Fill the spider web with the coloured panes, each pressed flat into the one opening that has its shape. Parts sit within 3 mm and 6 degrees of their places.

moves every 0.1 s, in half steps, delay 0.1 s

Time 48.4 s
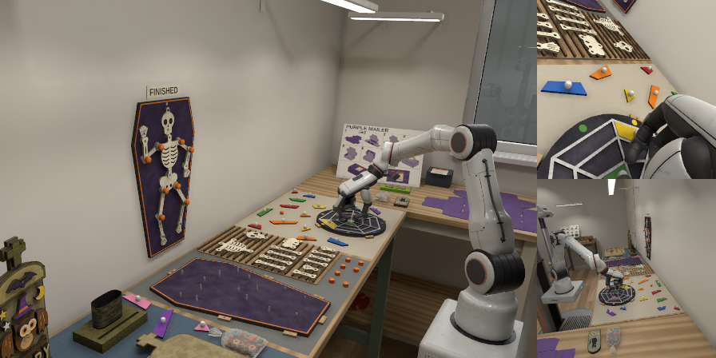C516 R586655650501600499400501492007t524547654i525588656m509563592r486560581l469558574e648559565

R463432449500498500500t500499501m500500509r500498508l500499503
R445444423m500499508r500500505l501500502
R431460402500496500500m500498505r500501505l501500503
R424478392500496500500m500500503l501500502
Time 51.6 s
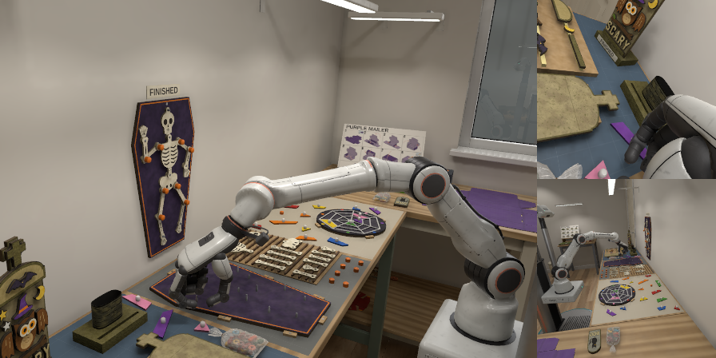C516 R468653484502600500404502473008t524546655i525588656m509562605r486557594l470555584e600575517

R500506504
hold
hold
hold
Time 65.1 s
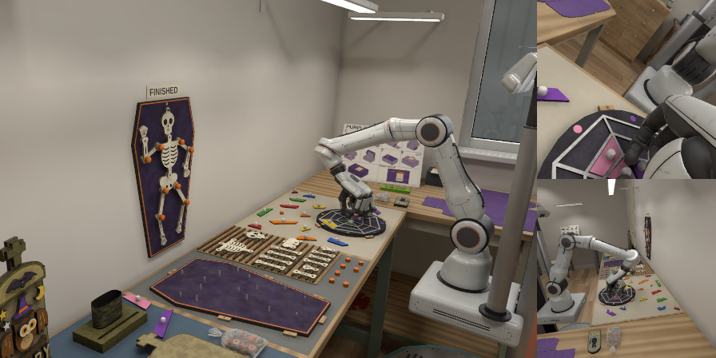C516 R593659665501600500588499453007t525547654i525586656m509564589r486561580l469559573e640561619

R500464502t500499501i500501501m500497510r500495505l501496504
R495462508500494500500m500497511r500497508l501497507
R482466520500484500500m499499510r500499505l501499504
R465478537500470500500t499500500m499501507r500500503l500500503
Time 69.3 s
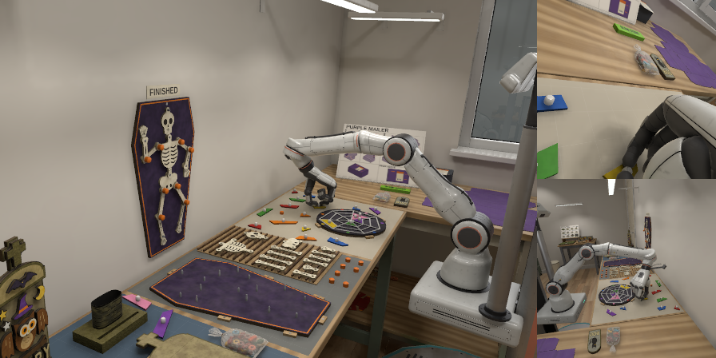C516 R561662700501600500595499532000t525552655i526580657m509561596r486557586l470557578e618581630

R504474498500498500500
R504462496500494500500m500501497r499501497l500501497
R505456488500486500500
R506458477500470500500
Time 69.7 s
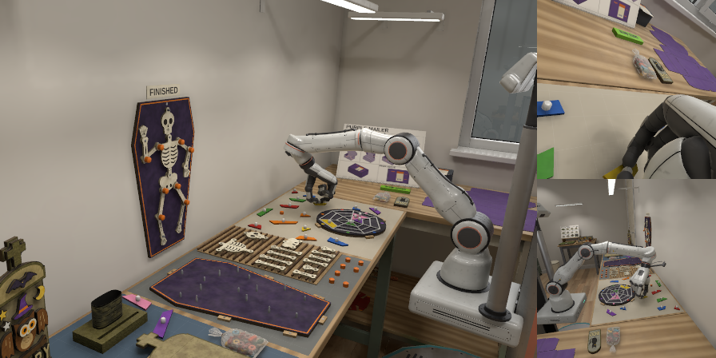C516 R561657700501600500594499534000t525552654i526580657m509561591r486558582l469558574e619579629

R509466465502454500500m500502498r500502499l500501499
R512482455502442500500
R514494451500436500500
R516498448500434500500
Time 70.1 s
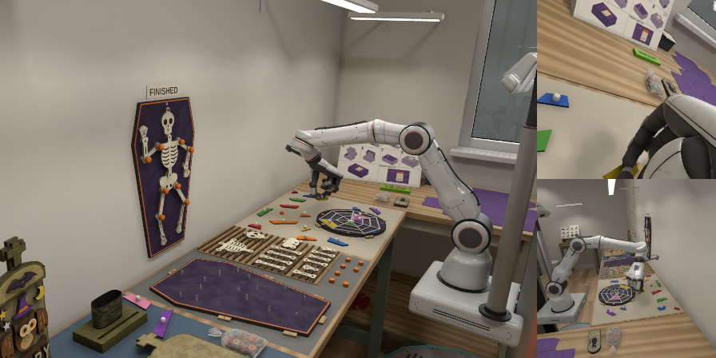C516 R563650693500600501579499562000t525552654i526580657m509564589r486560580l469560572e629567619

R516496448500434502500
R514496449500434502500
R514496449500434500500
R514498449500434500500
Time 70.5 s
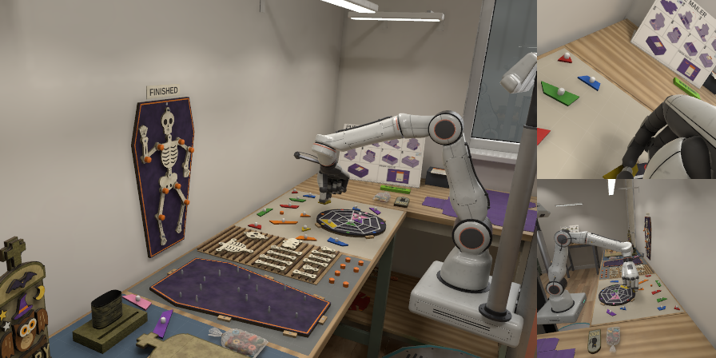C516 R566650682500600500539500592000t525552654i526580657m509564589r486560580l469560572e647555607

R514498451500436502500
R516496450500434502500
R516496450500434502500
R516496450498434500500
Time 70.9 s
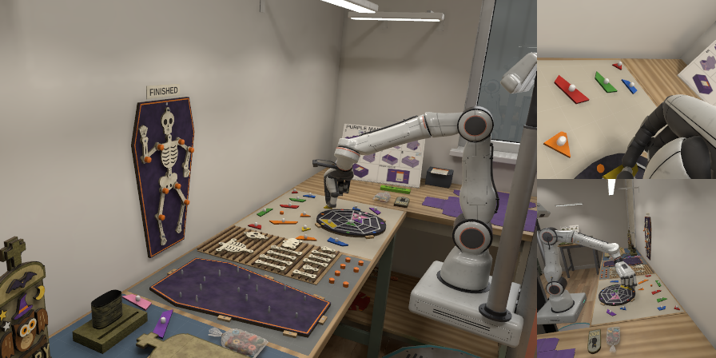C516 R568651671500600501489499599000t525552654i526580657m509564589r486560580l469560572e666551599

R514498453498436500500
R512500455498438502500
R512504459498442502500
R511508463498448502500
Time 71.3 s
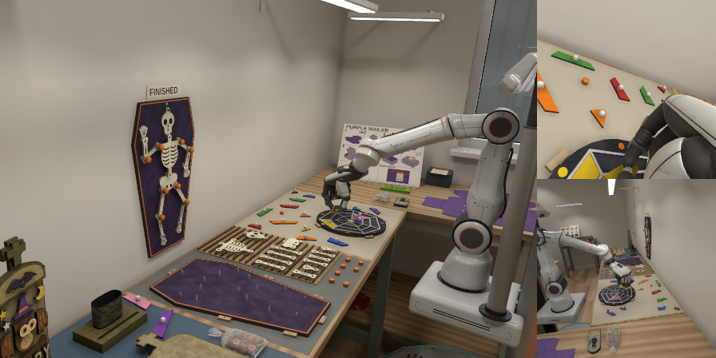C516 R571651660501600500444500583000t525552654i526580657m509564589r486560580l469560572e681550592

R509510469498458500500
R506510479498470500500
R503506490498482502500
R502502496498492502500
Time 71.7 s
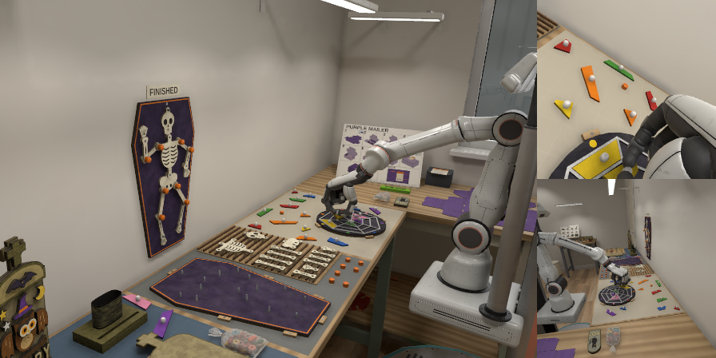C516 R574653653501600501420500560000t525552654i526580657m509564589r486560580l469560572e686551588

hold
R500500502498500500500
hold
hold
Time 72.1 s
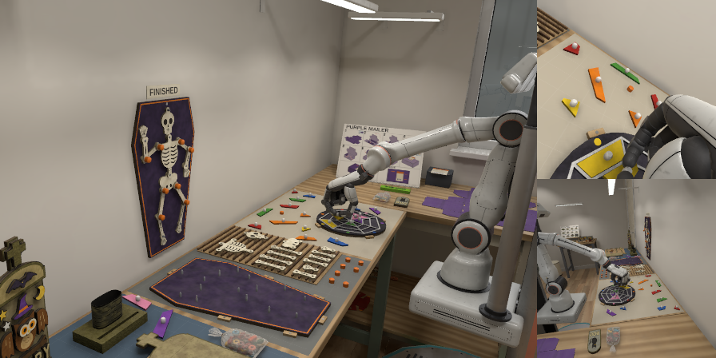C516 R574654653500600500418500557000t525552654i526580657m509564589r486560580l469560572e686551588

R502508498498502498500
R502516498
R500520500498500498500
R500518500
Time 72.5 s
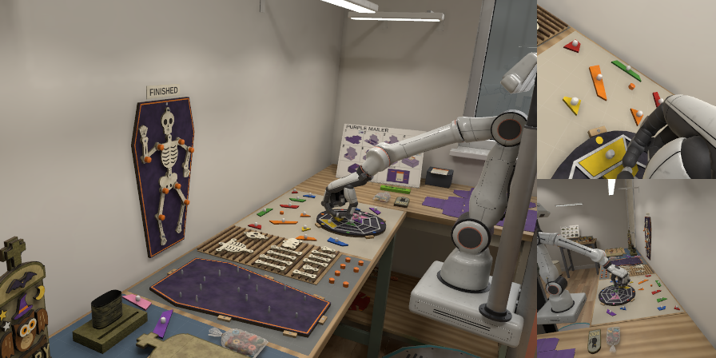C516 R574656652501600499418501558000t525552654i526580657m509564589r486560580l469560572e685551588

R500516500
R502512500
R502512500
R502512500
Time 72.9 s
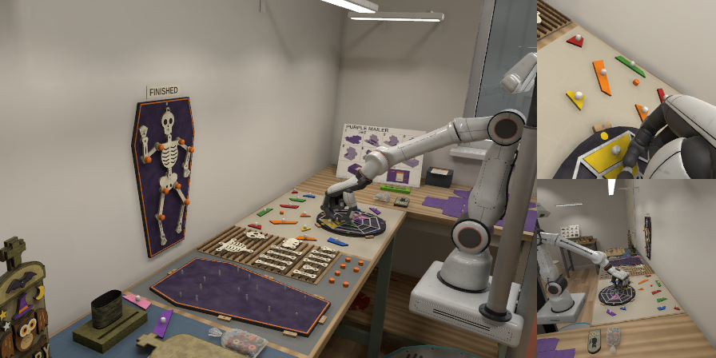C516 R574659652502600499418502557000t525552654i526580657m509564589r486560580l469560572e683551590

R502510500
hold
hold
R502504500t501502500i500498500
R502498500t500500501i500499500
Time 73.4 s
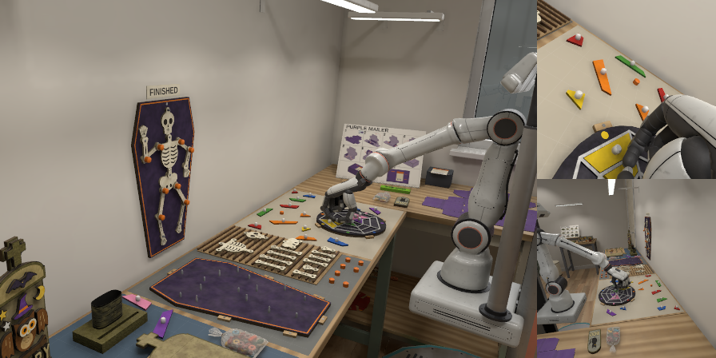C516 R573660652501600499418501558000t524552654i526580656m509564589r486560580l469560572e683551590

Rt500499500i500501500
Rt500498499i500502499
Rt500498499i500502499
Rt500497500i500503500
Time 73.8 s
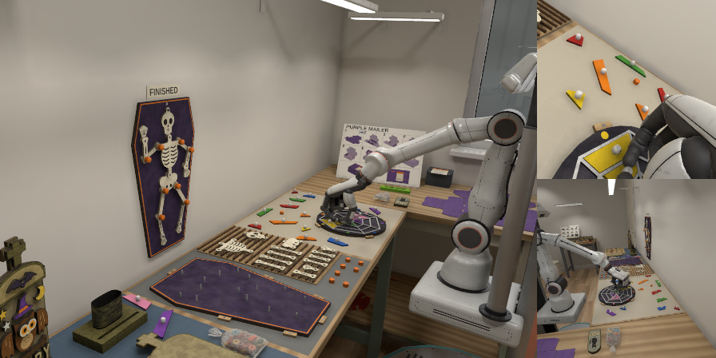C516 R574660652501600499418502558001t524551654i526582656m509564589r486560580l469560572e683551590

Rt500496500i500503500
Rt500497501i499504501m500498507r500500504l501497504
Ri499503500m500499508r500500505
R502496500m500498510r500499504l501496505
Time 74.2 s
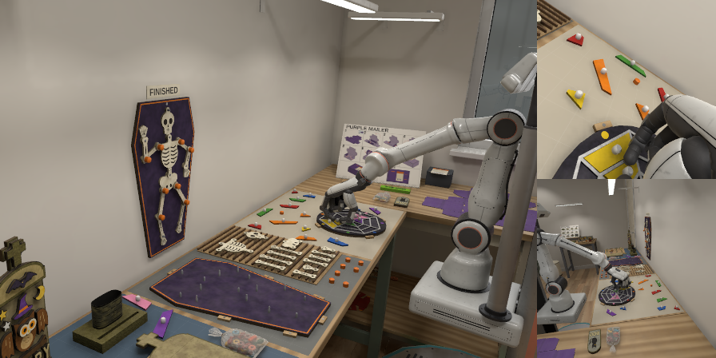C516 R574660652501600499418502557006t524547654i526585656m509563590r486560581l469559573e683551590

R502490500i500501500m500499506r500499503l501498504
R500480500m500499504r500500504
R500468500m500500503r500500503l501500502
R496464498500502500500m500500503r500500503l501500502
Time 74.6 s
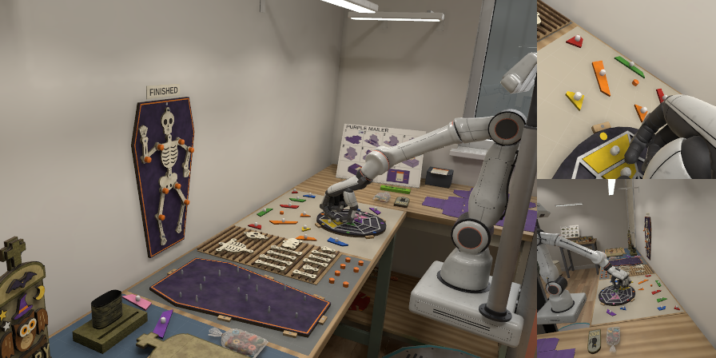C516 R574658652501600499418502558007t524546654i525587656m509561600r486559586l470555579e684551589

R490468495500508500500m500500503r500500503l500500502
R479480490500514500500t500499500m499500503l500500503
R464490483500524500500r499500503
R452498478500532500500m500501502l501500502
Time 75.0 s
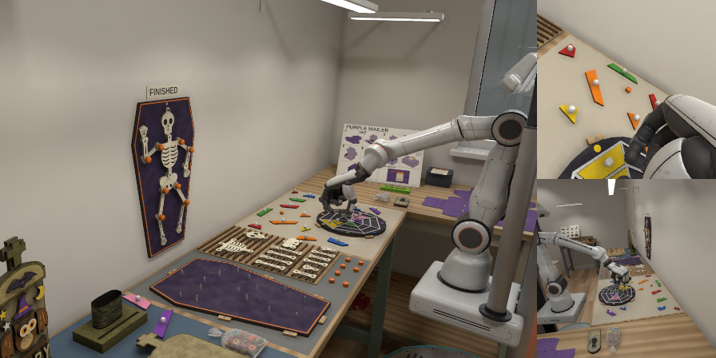C516 R571651651501600499422501562007t524546654i525587656m509561604r486559590l470555582e685551589

R444500475500536500500m500501501r500499502l501500502
R439502471500540500500
R431508468502544500500r500499501
R427514466502546500500r500499501
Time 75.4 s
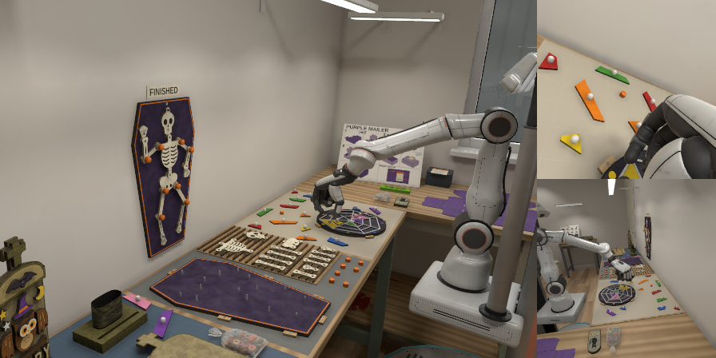C516 R560651645501600499441502581008t524546654i525588656m509562605r486558593l470555584e675550594

R441514473500538502500r500499501
R464512483500524502500
R485504493500510500500
hold
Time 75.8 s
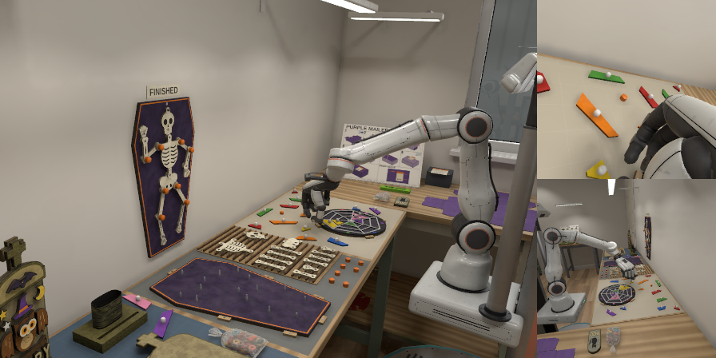C516 R547654640500600500466500594008t524545654i525588656m509562605r486557594l470555585e659551597

hold
hold
R496508498500500502500
R490516497
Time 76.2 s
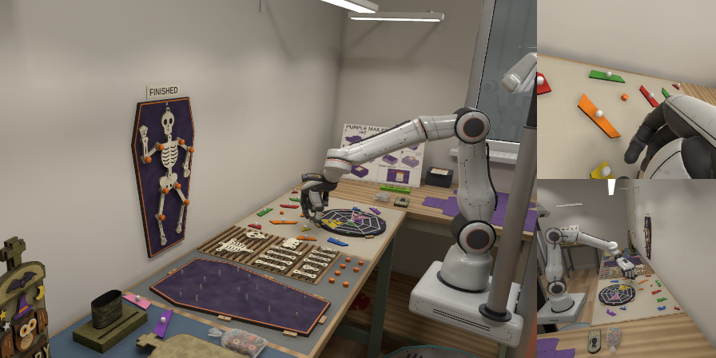C516 R546654639501600500467501594008t524545654i525588656m509562605r486557594l470555585e658552597

R484522495
R484520495t500502500i500498500
R490520495m500500499r500500499
R496518496m500500501r500499500
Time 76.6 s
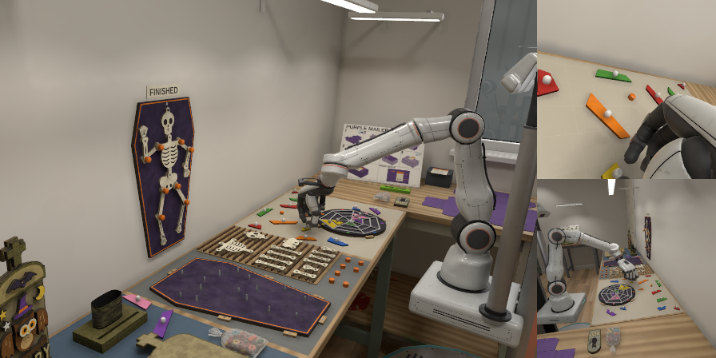C516 R543659638500600500467500594008t524546654i525587656m509562605r486557594l470555585e653553597

R500514500m500500501r500499500
R502506502t500503499i500497499m500500498r500500498l500501498
R502500502t500499500i499500500m500501500r500501500l500501500
Rt500501499i500498499m500500499r500501499l500501499
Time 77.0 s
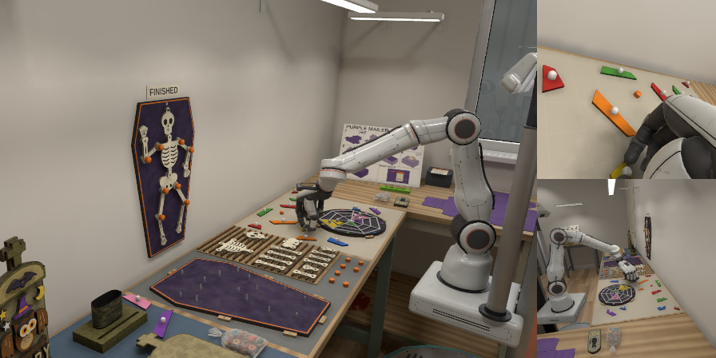C516 R542662638500600500467500594004t524548654i525586656m509562605r486557593l470555584e651553597

Rt500501501i500499501m500500502r500500501l500500501
Rt500504501i500496501
Rt500504501i500496501
Rt500504500i501495500
R502500500t500499500i501494500
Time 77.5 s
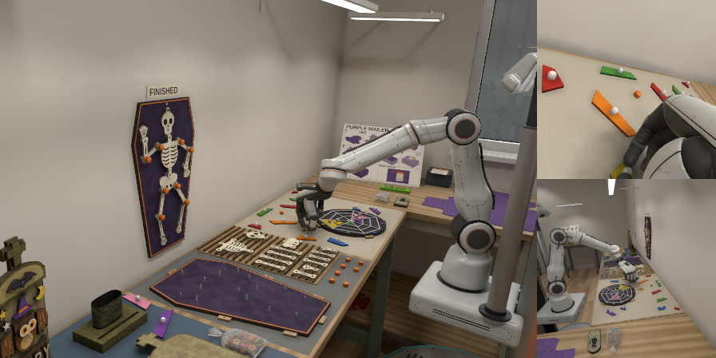C516 R542662638500600500467500594000t524551655i525583657m509561605r486557593l469556584e651553597

Rt500500499i500498499m500500499
Rt500503498i500497498m500500496r500501497l501500497
Rt501505497m500499495r500500496l501501496
Rt501506498i501496498m500500495r500500496
